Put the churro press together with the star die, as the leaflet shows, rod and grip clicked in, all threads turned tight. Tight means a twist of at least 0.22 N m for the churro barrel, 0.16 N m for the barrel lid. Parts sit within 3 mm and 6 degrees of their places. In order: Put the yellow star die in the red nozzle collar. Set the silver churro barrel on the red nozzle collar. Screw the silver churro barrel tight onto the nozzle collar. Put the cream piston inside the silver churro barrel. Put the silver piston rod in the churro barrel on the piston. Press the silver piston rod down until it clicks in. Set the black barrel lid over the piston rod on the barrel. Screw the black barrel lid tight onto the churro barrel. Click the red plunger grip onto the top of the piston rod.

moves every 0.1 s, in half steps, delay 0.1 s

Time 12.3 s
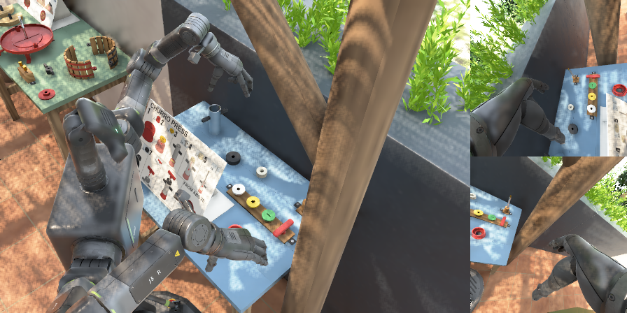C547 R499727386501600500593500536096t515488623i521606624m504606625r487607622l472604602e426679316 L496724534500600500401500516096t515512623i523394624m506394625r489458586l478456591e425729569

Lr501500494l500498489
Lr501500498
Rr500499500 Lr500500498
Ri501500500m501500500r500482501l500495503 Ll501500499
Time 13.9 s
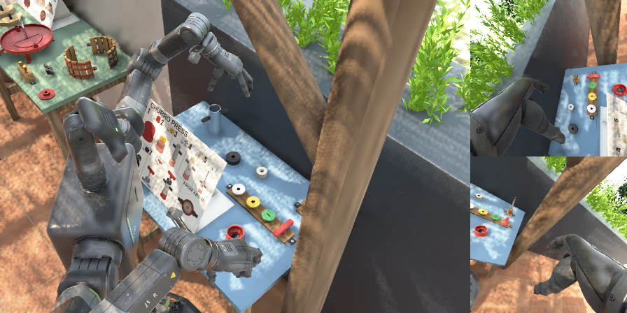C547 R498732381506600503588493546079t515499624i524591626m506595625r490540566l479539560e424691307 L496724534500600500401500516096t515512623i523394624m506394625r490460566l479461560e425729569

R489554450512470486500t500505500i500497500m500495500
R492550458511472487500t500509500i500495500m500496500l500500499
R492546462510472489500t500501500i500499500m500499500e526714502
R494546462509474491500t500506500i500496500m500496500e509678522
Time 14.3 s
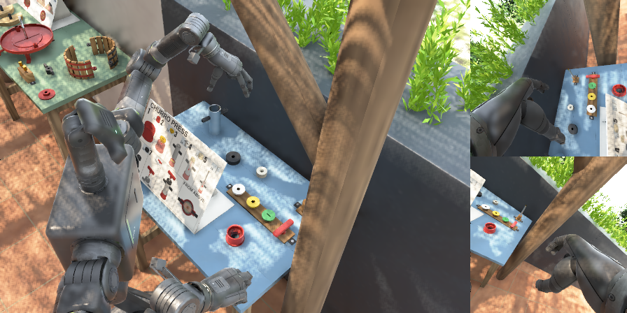C547 R495743371516598514575479562064t515508625i524586626m506587625r490540566l479539560e425733294 L495724533500600500401500516096t515512623i523394624m506394625r490460566l479461560e425729569

R493558456511470492500t500498500i500501500m501500500e484656537
R490582457517458488500i500501500l501500500e472664557
R493604474520448487500m500501500
R502606519515450492500
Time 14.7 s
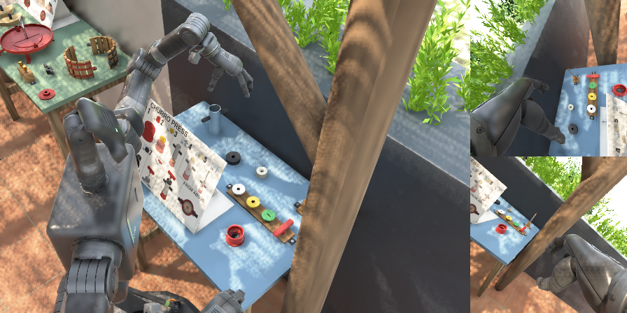C547 R494755364518595527557468575061t515509625i524585626m507585625r490540566l479539559e424769302 L496724534500600500401500516096t515512623i523394624m506394625r490460566l479461560e425729569

R514592567506460496500
R523570603498474499500
R526552620493486501500e567506513
R527540627490492502500e589510523
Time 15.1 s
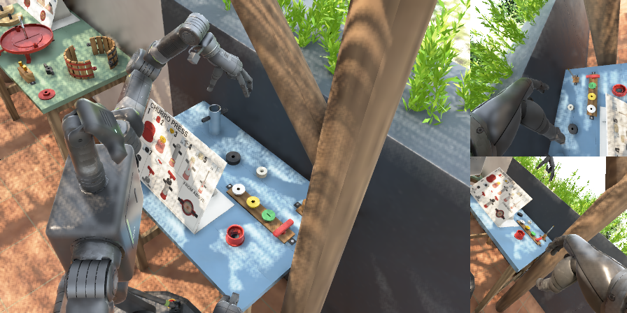C547 R495774375513592537533461586062t515508625i524586626m506586625r490540566l479539559e425781309 L496724534500600500401500516096t515512623i523394624m506394625r490460566l479461560e425729569

R526536629489496504500e604522542
R526534629487496503500e610530563
R527532627488496501500e607536581
R529530628490496502500e600534596
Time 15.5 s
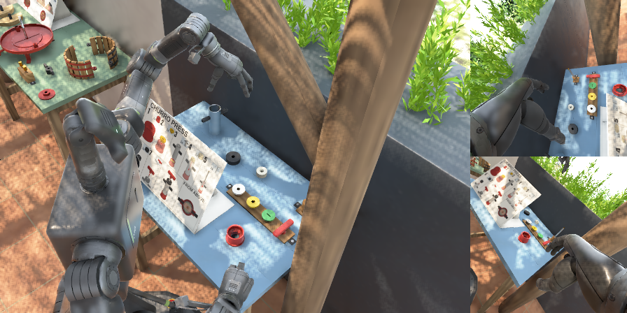C547 R500783400508595530529469590062t515508625i524586626m506586625r490540566l479539559e445785317 L496724534500600500401500516096t515512623i523394624m506394625r490460566l479461560e425729569

R527532627490496502500e592530603
R526532629490496502500e584524610
R526532629488496501500e574516612
R526532629488496501500e565508617
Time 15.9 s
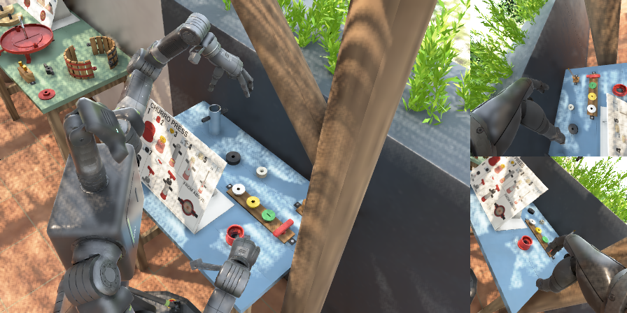C547 R505790426505597523525476594062t515508625i524586626m506586625r490540566l479539559e464791337 L496724534500600500401500516096t515512623i523394624m506394625r490460566l479461560e425729569

R528532625490496502500
R527534627490496502500
R527532627490496502500e550480607
R526532624488496501500
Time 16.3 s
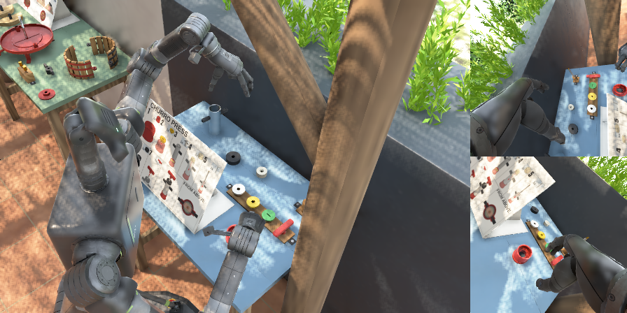C547 R510797452502599515522485596062t515508625i524586626m506586625r490540566l479539559e476792360 L496724534500600500401500516096t515512623i523394624m506394625r490460566l479461560e425729569

R528532625489498499500
R526532629491496500500e533456614
R525532626491496500500e541430603
R524530619491496500500e540412600
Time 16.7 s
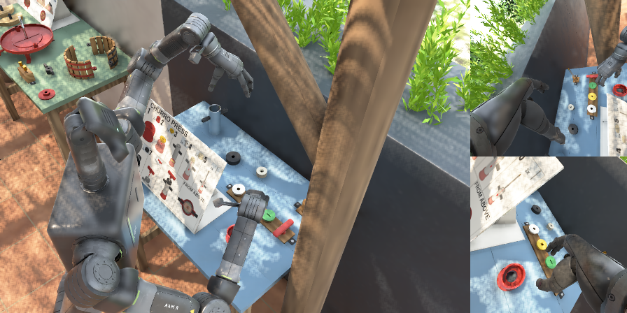C547 R514804478501600507518493598062t515508625i524586626m506586625r490540566l479539559e484785383 L496724534500600500401500516096t515512623i523394624m506394625r490460566l479461560e425729569

R525526604491498500500e528412598
R520518577496500500500e512432584
R514510549498500499500e502454559
R507502521e499478529
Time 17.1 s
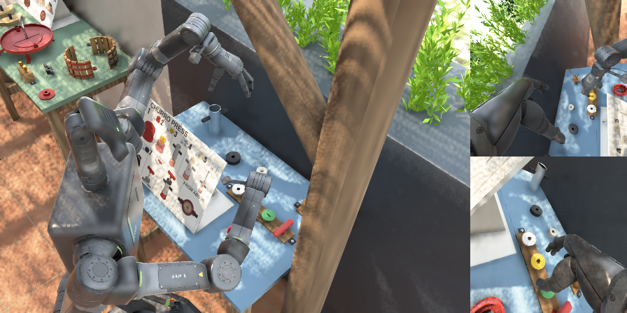C547 R518811499500600500515500599062t515508625i524586626m506586625r490540566l479539559e489769401 L496724534500600500401500516096t515512623i523394624m506394625r490460566l479461560e425729569

hold
hold
hold
hold
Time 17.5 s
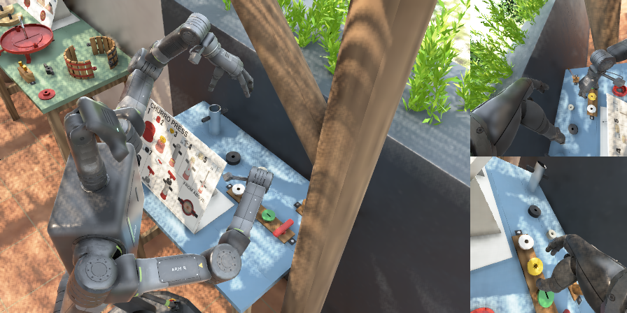C547 R519811502500600500514500599062t515508625i524586626m506586625r490540566l479539559e489767404 L496724534500600500401500516096t515512623i523394624m506394625r490460566l479461560e425729569

hold
hold
R498496499
R496496498
hold
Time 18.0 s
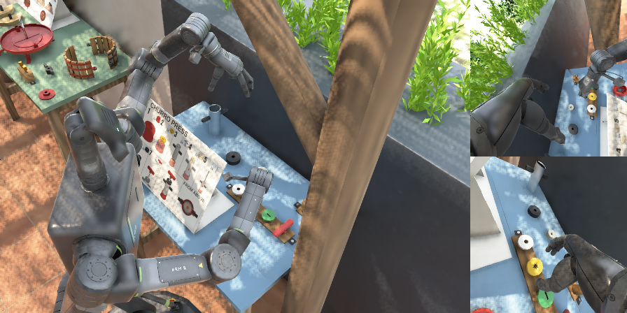C547 R519811502500600500515500599062t515508625i524586626m506586625r490540566l479539559e489767405 L496724534500600500401500516096t515512623i523394624m506394625r490460566l479461560e425729569

hold
hold
R497522501e498498508
R494544504e497500512
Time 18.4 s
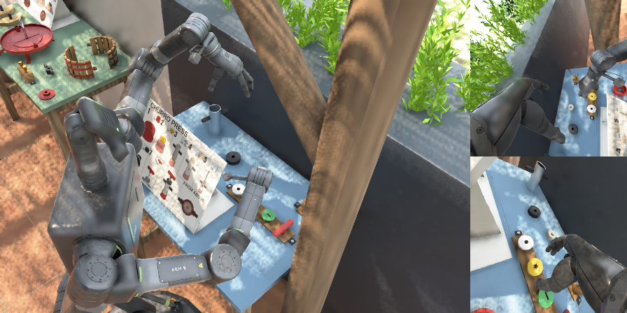C547 R519811502500600500515500599062t515508625i524586626m506586625r490540566l479539559e489767404 L496724534500600500401500516096t515512623i523394624m506394625r490460566l479461560e425729569

R495554502e497500512
R496548500e497500510
R498542499500502500500e497498510
R498534499e497496510
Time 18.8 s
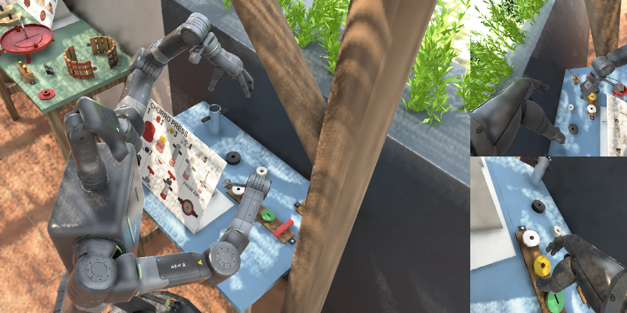C547 R518822503500600500515500599062t515508625i524586626m506586625r490540566l479539559e489767405 L496724534500600500401500516096t515512623i523394624m506394625r490460566l479461560e425729569

R499520497e498496508
hold
hold
Rt500502500i500498500m500497500
Rt500508500i500492500m500492500
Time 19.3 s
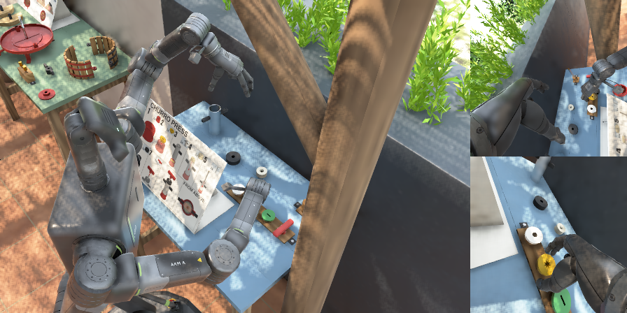C547 R518826503500600500516500599062t515508625i524586626m506586625r490540566l479539559e489766406 L496724534500600500401500516096t515512623i523394624m506394625r490460566l479461560e425729569

Rt500512500i500488500m500488500
Rt500511500i500488500m500488500
Rt500510500i500488500m500489500
Rt500502499i500499499m500499499
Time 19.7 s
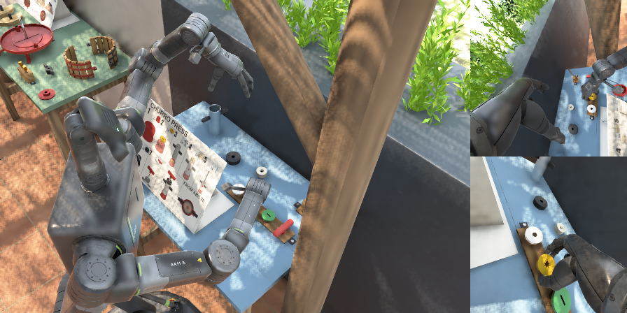C547 R518826503500600500516500599043t515517625i524575626m506575626r490540566l479539559e489766406 L496724534500600500401500516096t515512623i523394624m506394625r490460566l479461560e425729569

Rt501509498i499497499m500497498r500501498l500501498
Rt501516496i499495498m500494497r500500497l500500497
Rt501517497i499493499m500493498l501500497
Rt501517497i499490499m500490498r500500497l501501498
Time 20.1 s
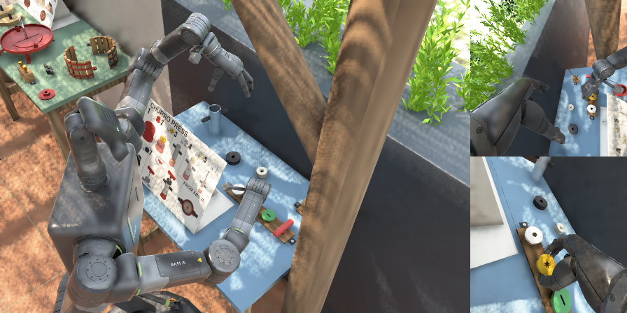C547 R518826503500600500516500599042t515518624i524575625m506575625r490540564l479539558e489766406 L496724534500600500401500516096t515512623i523394624m506394625r490460566l479461560e425729569

Ri499490498r500500497l501501498
Rl500500498
Rr500500497l500500498
hold
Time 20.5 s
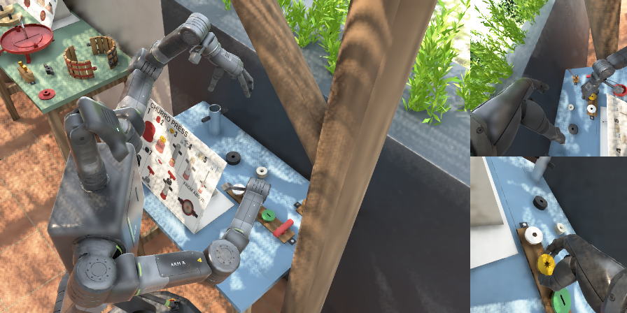C547 R518826503500600500516500599041t515518624i524574625m506574625r490540561l479540555e489766406 L496724534500600500401500516096t515512623i523394624m506394625r490460566l479461560e425729569

R497482496r500501497l500501498 L496506507500502500500t500495501i501509501m500506500
R499456497 L492524525500506500500t500489501i501514501m500511500
R492440485 L488546548500510500500t500489501i500514500m500512500
R480438463t501518497r500501499l500501499 L484564565500514500500t500488500i500504500m500512500
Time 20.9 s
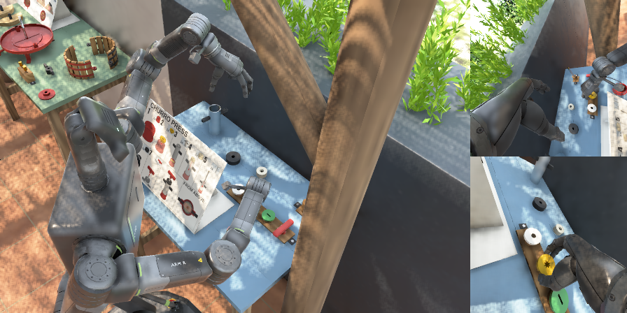C547 R518822502500600500516500599041t515518624i524574625m506574625r490540558l478541552e490765405 L496727536500600500402500517090t515507624i524404626m506400625r490460566l479461560e422730569

R465448430 L481578580500518500500t500495500i500503500m500505500
R455462402 L479582583501520498500m501500500
R446476387r500501499l500500499e520496378 L481582584501518498500t500490500i500508500m500504499r500500499l500500499
R445480384 L482582587500518500500t500497500i500501500m500503500l500500499
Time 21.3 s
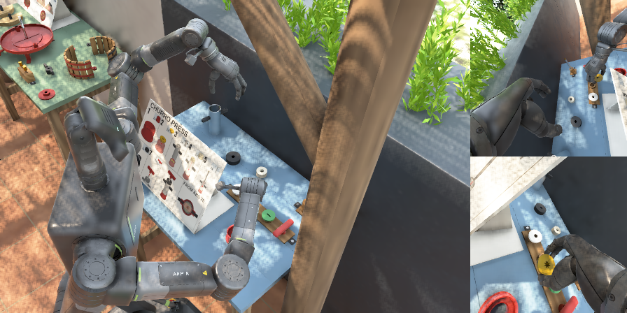C547 R513812491500600500516500599041t515518624i524574625m506574625r490541557l478542552e495762389 L493742552500600500404500529073t515497624i524410625m506409625r490460566l479461560e406734569

R451484400 L482584587500520500500t500490500i500504500m500505500e463512493
R463488426e498504450 L481586589500520500500t500503500i500498500m500500501l500500501e476512495
R477494455e497498461 L481586589503520499500i500498500m500499500r500500501
R489496481 L484582588503520499500
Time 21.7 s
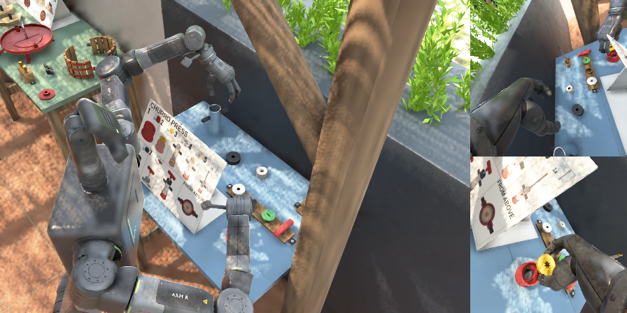C547 R503809471500600500516500599041t515518624i524574625m506574625r490542556l478542551e496763369 L489759569499600499409500541061t515490624i524414625m506413625r490460566l479461559e398736567

L483584585502520501500
L485582586500518500500
L484580583501518498500
L484576579503518499500
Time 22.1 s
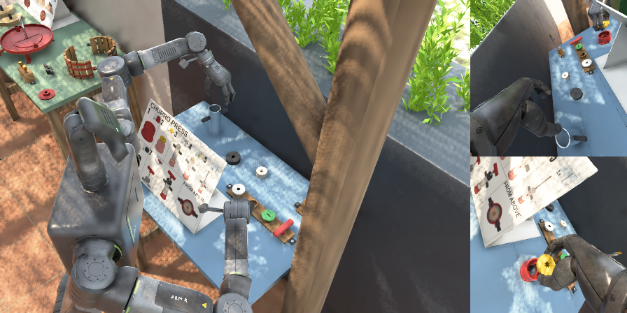C547 R502809469500600500515500599041t515518624i524574625m506574625r490542556l478542551e496762366 L485776587499600499415500553068t515494624i524412625m506412625r490460566l478461560e399736568

L486562565503516499500
L491544547503512499500
L494526526
hold
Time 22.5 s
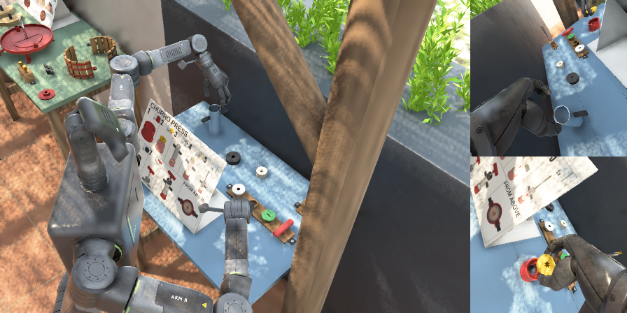C547 R502809469500600500515500599041t515518624i524574625m506574625r490542556l478542551e496762366 L483790601500600499421500561068t515494624i524412625m506412625r490460566l478461560e408736569

hold
L499496497
hold
R501498498
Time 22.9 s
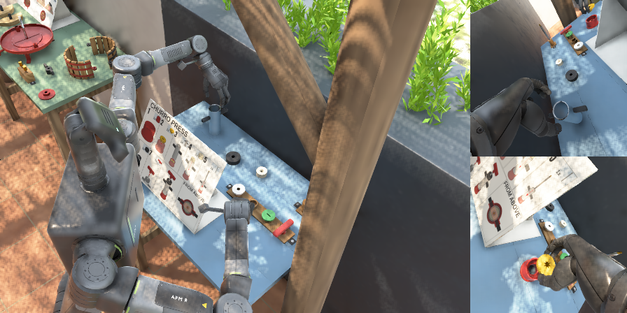C547 R502809469500600500515500599041t515518624i524574625m506574625r490542556l478542551e496762366 L482791603500600500422500562068t515494624i524412625m506412625r490460566l478461560e409736569

hold
hold
hold
R502498496 L497496496
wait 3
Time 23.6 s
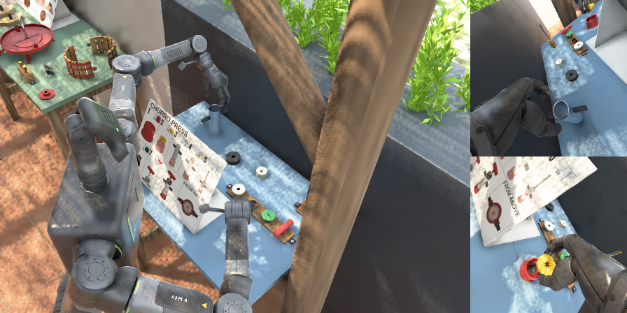C547 R502809469500600500515500599041t515518624i524574625m506574625r490542556l478542551e496762366 L482791603500600500422500562068t515494624i524412625m506412625r490460566l478461560e409736569

R498520499
R498540499
R498548499
R501536498
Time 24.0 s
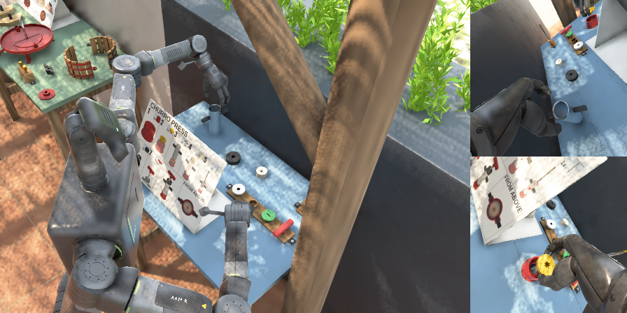C547 R502814469500600499515501599041t515518624i524574625m506574625r490542556l478542551e495764366 L482791603500600500422500562068t515494624i524412625m506412625r490460566l478461560e409736569

R499530497
R499524497
R499514497
hold
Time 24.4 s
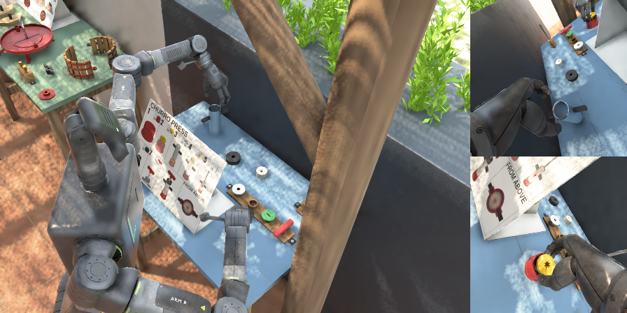C547 R502820469500600499515501599041t515518624i524574625m506574625r490542556l478542551e494768366 L482791603500600500422500562068t515494624i524412625m506412625r490460566l478461560e409736569

hold
Rt501514498i499494499m500493498r500501500
Rt500505500i500498500m500498500
Rt500499500i500501500m500501500r500499500
Rt500499500i500501500r500499500
Rt500499500i500502500m500502500
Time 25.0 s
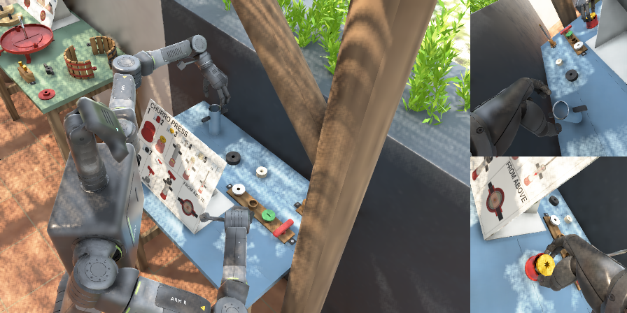C547 R502820469500600500515500599044t515516625i524575625m506575626r490542556l478542551e494768366 L482791603500600500422500562068t515494624i524412625m506412625r490460566l478461560e409736569

Rt500498500i500502500m500502500
Rt500495500i500506500m500506500r500500501l500499501
Rm500506500r500498503
Rt500497500r500499506l500499504
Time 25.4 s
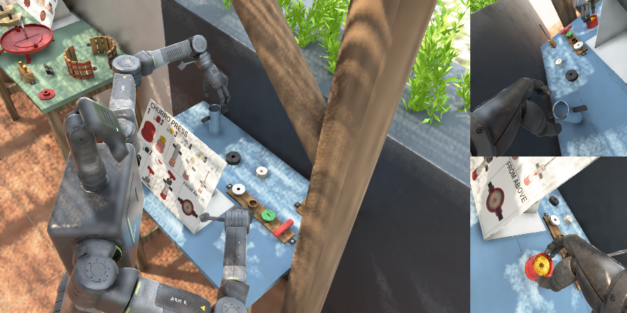C547 R502820469500600500515500599052t515513625i524579625m506580626r490542557l478541551e494768366 L482791603500600500422500562068t515494624i524412625m506412625r490460566l478461560e409736569

Ri499502500r500499504l501499503
R499494497r500500503l501499506 L500500496
R499472497r500500502 L496518494
R494448495500506500500t500501500l501500504 L495536493499502502500
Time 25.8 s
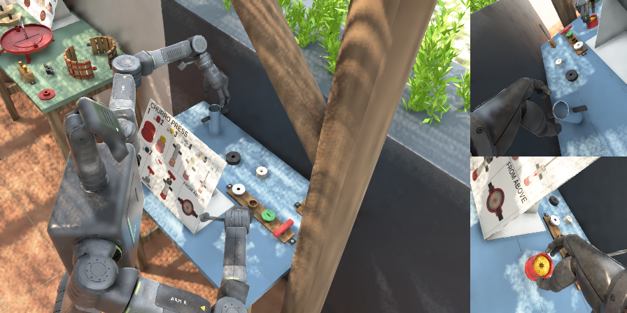C547 R502820469500600500515500599057t515511625i523582625m506582626r490540562l478539556e494768366 L482791602500600500422500562068t515494624i524412625m506412625r490460566l478461560e409736569

R475450483500526500500r500500502 L494544495
R454472471500548500500r500500502l500500501 L497542496
R441488462500562500500r500500502 L498536495
R437494460500566500500r500500502 L498528495t500497500i500503500m500503500
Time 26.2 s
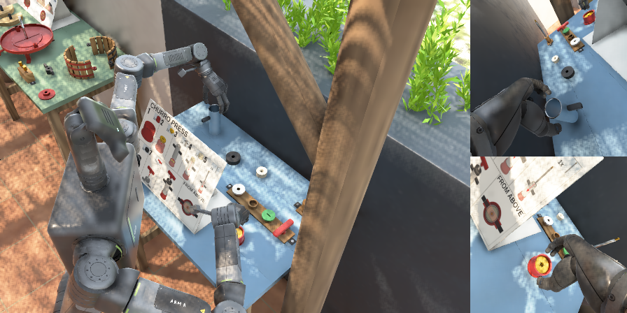C547 R496812465500600500536500593056t515511625i523582625m506582626r490540564l479539559e494767363 L481800602499600499422500563068t515494624i524412625m506412625r490460566l478461560e410736569

R437496460500566500500 L499516497t500491500i500508500m500508500
R440498464500564500500 Lt500488500i500512500m500512500
R451498472500552500500e485532531 Lt500489500i500512500m500512500
R466500479500538500500 Lt500490500i500512500m500512500
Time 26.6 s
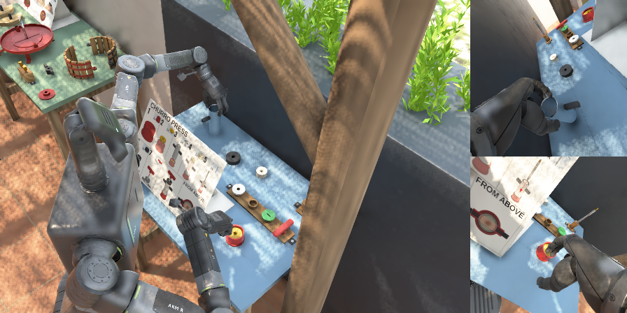C547 R484811458500600501573500569056t515511625i523582625m506582626r490540566l478539559e489776364 L481804602500600500422500563049t515485624i524421625m506421625r490460566l478461560e411736569

R482500487498520499500 Lt500498500i500506500m500505500
Lt500493499i499502499m500502499r500500499l501500499
Lt501483497i499505499m500504498r500500497l501500497
R500500500 Lt502476495i499508498m500508497
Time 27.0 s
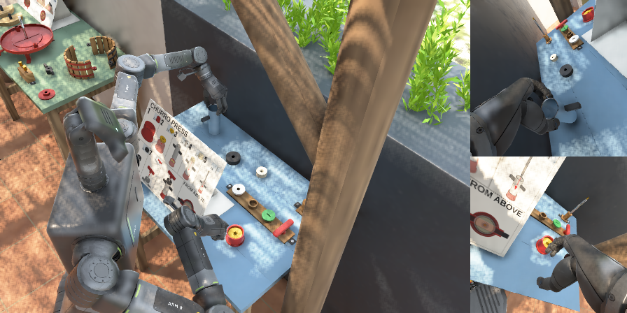C547 R481811456500600500581500559056t515511625i523582625m506582626r490540566l478539559e488779367 L481804602500600500422500563044t515484625i524425625m506425625r490460566l479461560e411736569

Lt502478495i499510498r500500497l501500497
Lt502477494i498514497m499513496r500500497l501500497
Lr500500497
Lr500500497l500500498
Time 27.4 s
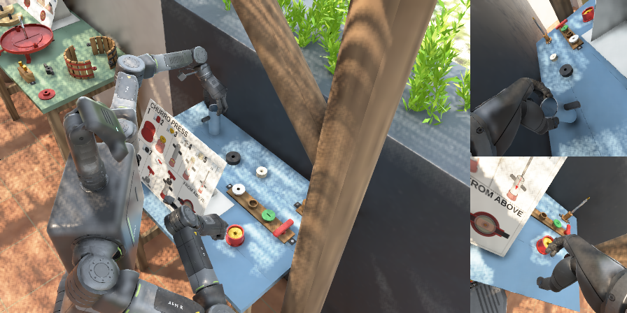C547 R481812456500600500581500559056t515511625i523582625m506582626r490540566l478539559e488779367 L481804602499600500422500563041t515481624i524425625m506425625r490460562l479461556e411736569

Lt501477495r500499497l500500498
hold
Lr500499498l500499498
hold
hold
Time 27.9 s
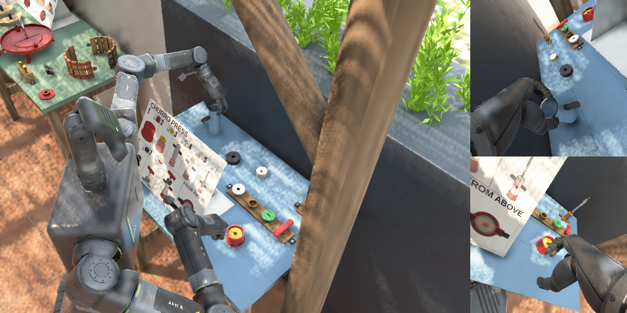C547 R481812456500600500581500559056t515511625i523582625m506582626r490540566l478539559e488779367 L481804602499600500422500563041t515482624i524426625m505425625r490460558l479460553e411736569

R516506490512506508500t500494500i500506500m500506500 L500470496m501512497r500499499l500499499
R534514481523514516500t500489500i500511500m500511500 L503442490500498500500
R550520471536522522500t500487500i500513500m500513500 L508424466501488498500e457504492
R553520468545524526500 L515420438500478500500i499512498r499499499l500499499e441510489
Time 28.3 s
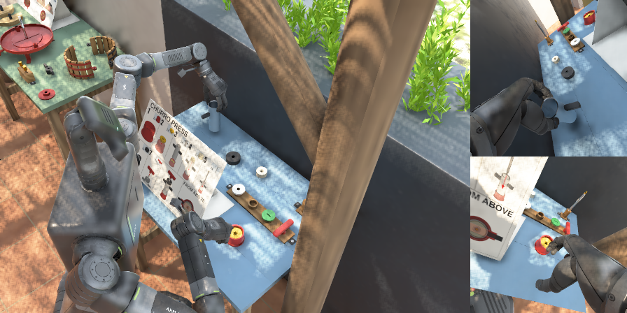C547 R485813455493599510584500554072t515504625i523591625m506590626r490540566l478539559e486780361 L482797601500600500421500562042t515482624i524426625m506426625r490459557l478459552e409736569

R555516469551522527500 L518418413500466500500e430504488
R552510476554518526500 L523420398500460500500e437494487
R551510483557514525500 L529428387500456500500e448490488
R549514491557514524500 L533436383500456500500e467490490
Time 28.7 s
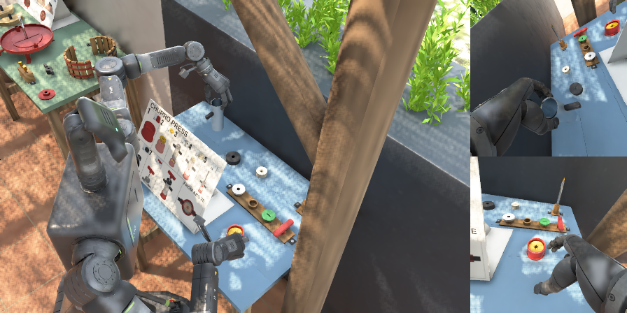C547 R495816451479587545591500542084t515497625i523596625m506596626r490540566l478539559e475784341 L485782584500600501409499542041t515482624i524426625m507425625r490458556l478458551e396736567

R548530506553516519500 L539446379498454499500e488490497
R542544523546518516500 L542460374497456501500e507492504
R529544528533516510500 L547474372497456501500
R520536523522512506500 L551482369498456499500
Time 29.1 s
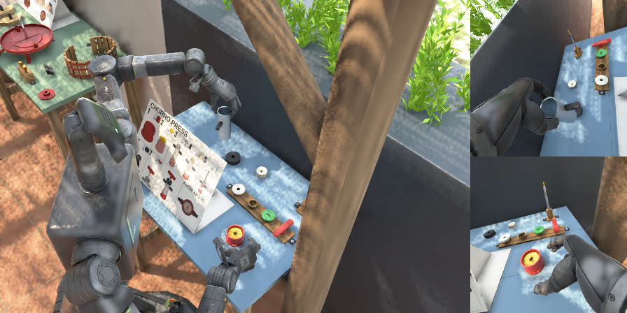C547 R504822454475563573595500532084t515497625i523596625m506596626r490540566l478539559e465789336 L493772560499600501401499513041t515482624i524426625m507425625r490458556l478458551e392734566

R509520513513506502500 L551488369498458499500
L551490369498458499500
L551490369498458499500
L550490371500456500500
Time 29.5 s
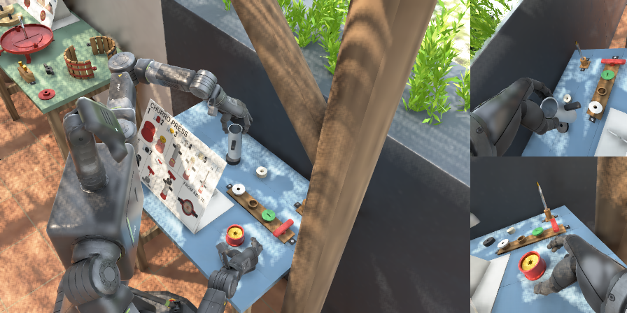C547 R506825457477557579596499528084t515497625i523596625m506596626r490540566l478539559e461794339 L503770534500600500401500484041t515482624i524426625m507425625r490458556l478458551e408733569

R501498498 L545494368500456500500
L536502368500456500500e688504456
L519514367498456499500e681500431
L503526366500456500500e673492411
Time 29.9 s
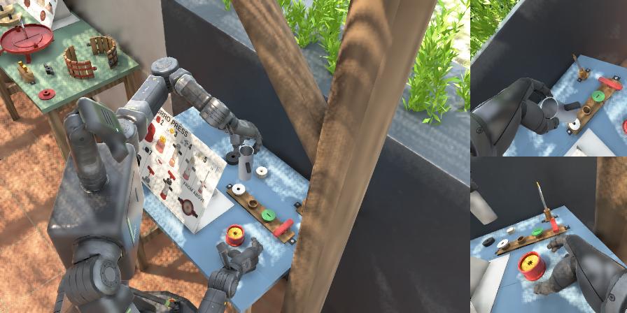C547 R506825457477557579596499528084t515497625i523596625m506596626r490540566l478539559e461795339 L511771508500600500410500455041t515482624i524426625m507425625r490458556l478458551e443735565

Re502500501 L483540367499456502500e655478398
L471546377500458500500e633462387
L464548387500462500500e612452381
L463548397500466500500e593454379
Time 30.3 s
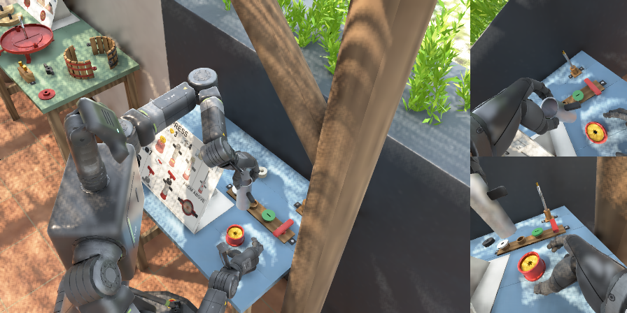C547 R506825457477557579596499528084t515497625i523596625m506596626r490540566l478539559e461794339 L508779483500600500427500431041t515482624i524426625m507425625r490458556l478458551e475731546

L467538422500472500500e566466397
L475522446498480499500e540474424
L486510473t503476495r500499499e518488460
Le504496487
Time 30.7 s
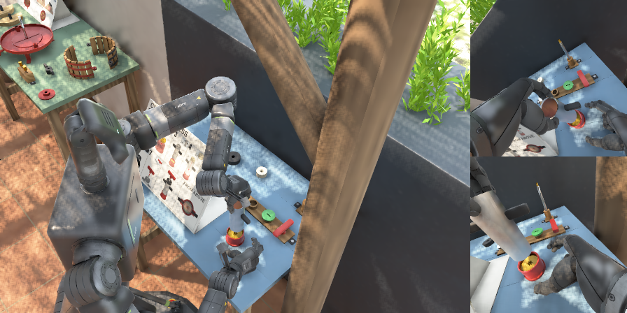C547 R506825456477557579596499528084t515497625i523596625m506596626r490540566l478539559e461794339 L503786468500600500440500420041t515482624i524426625m507425625r490458556l478458551e489723525

hold
hold
L498496499500500500500
hold
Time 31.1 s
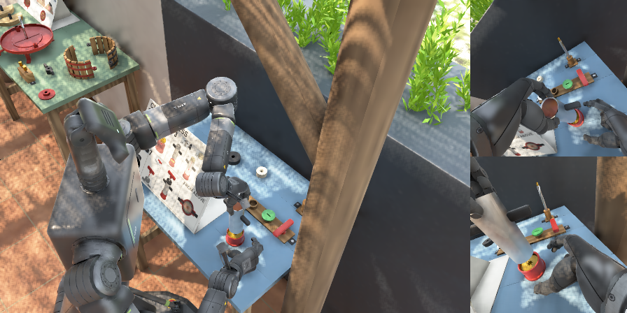C547 R506825457477557579596499528084t515497625i523596625m506596626r490540566l478539559e461795339 L503787468500600499440499420041t516482624i524426626m507426625r490457556l478458551e490723524

hold
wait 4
R496498503 L496498503
Lt501476494i498513497
hold
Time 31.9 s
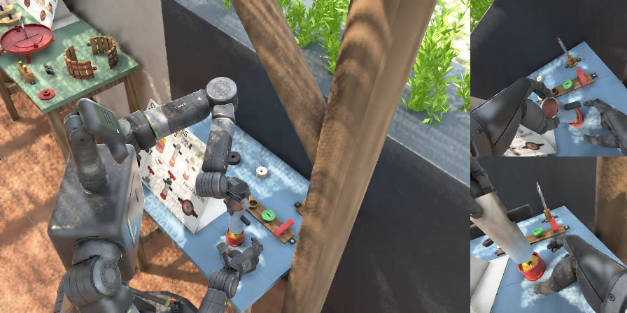C547 R506825457477557579596499528084t515497625i523596625m506596626r490540566l478539559e461795339 L503787468500600499440500420041t516482624i524426626m507426625r490457556l478458551e490723524

hold
R491504518499500502500t500502500i500497500m500498500 L496514503502498501500t501472493i498514497m499514496e502494496
R485510535i500498500m500499499 L496530505t502465489i498518495m499517494e503490490
R482510545t500514501i500493501m500493500r500500498l501500499 L496534503t502464488e504492487
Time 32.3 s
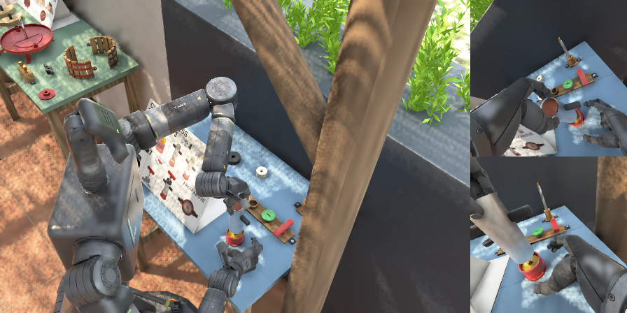C547 R505825458477557579596500528083t515498625i523596625m506596626r490540566l478539559e461795340 L502788469500600500440500420041t516482624i524426625m506426625r490457556l478458551e490723524

R485506539t500502500i500498500m500497500r499500500l500500501 L497526501e504494493
R488502534t500511500i500493500m500494500r500500499l500500499 L497514501m500518494e502496496
R488502530t500495499i500501500m500501500r500500501l500500501 Le500496500
R491498518t500496499i500502500
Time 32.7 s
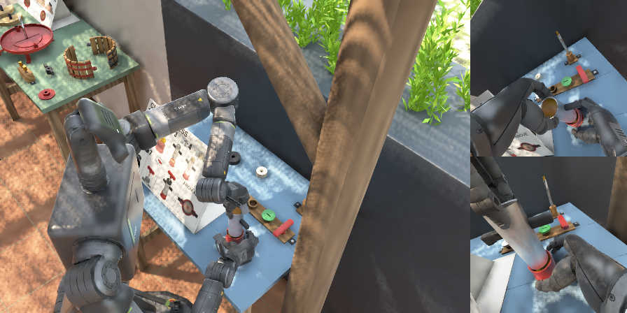C547 R503827466477557579596500528070t515505625i523590626m506591625r490540565l479539559e460800348 L502794469500600500441500419040t515481624i525426625m506426625r490457556l478458551e491721522

R496498507
hold
Rt500503500i500499500m500497500
Rt500506500i500496500m500495500
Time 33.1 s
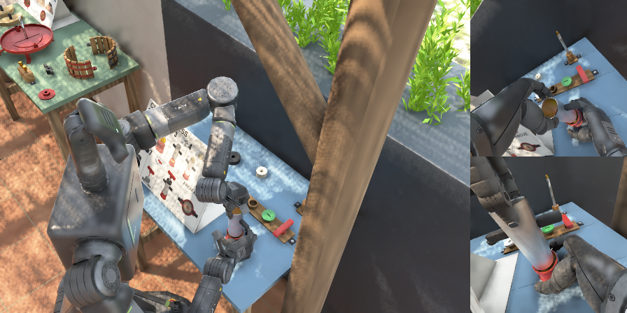C547 R502827468477557579596500528075t515502624i523592626m506592626r490540566l479539560e460801350 L502794469500600500441500419041t515482624i525426625m506426625r490457556l478458551e491721522

hold
Rt500505500i500496500m500495500
Rt500505500i500496500m500495500
Rt500505500i500496500m500495500
